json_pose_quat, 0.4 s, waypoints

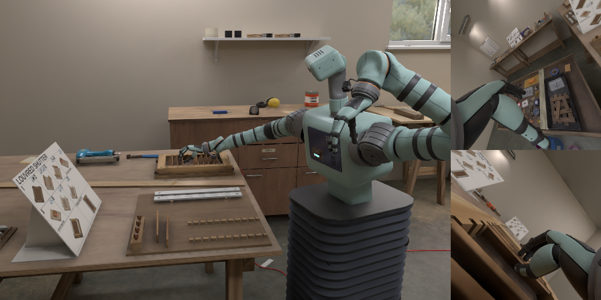R 432 -729 851, 62 -21 -75, 73 -18 66, 14, tips 13 26 105, 20 52 106, 5 52 105. L 343 373 1200, -1 0 -100, -94 -34 1, 81, tips 13 10 103, 18 -89 104, 3 -90 105. Base. Camera 939 1082 1441, -36 -89 -28, -93 38 0
{"right": {"position": [0.432, -0.729, 0.851], "rotation": [0.293, 0.741, 0.571, 0.195], "gripper": 0.014, "thumb": [0.013, 0.026, 0.105], "index": [0.020, 0.052, 0.106], "middle": [0.005, 0.052, 0.105]}, "left": {"position": [0.343, 0.373, 1.200], "rotation": [0.002, 0.818, -0.575, -0.001], "gripper": 0.081, "thumb": [0.013, 0.010, 0.103], "index": [0.018, -0.089, 0.104], "middle": [0.003, -0.090, 0.105]}, "base": [0.000, 0.000, 0.000]}

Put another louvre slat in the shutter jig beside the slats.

{"right": {"position": [0.426, -0.712, 0.910], "rotation": [0.289, 0.743, 0.572, 0.194], "gripper": 0.015, "index": [0.020, 0.053, 0.106]}, "left": {"position": [0.342, 0.373, 1.200], "rotation": [0.003, 0.818, -0.575, -0.001]}}
